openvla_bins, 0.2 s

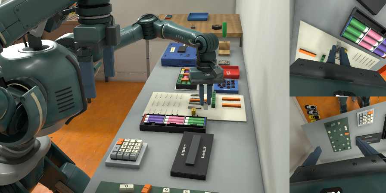R -90 -33 725, 4 92 39, 22 -39 89, 110. L 212 17 1240, 4 92 39, -100 6 -2, 13. Base. Camera 577, -4 -92 -39

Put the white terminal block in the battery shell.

128 128 128 128 128 128 255 102 133 117 126 79 106 0 128 128 128
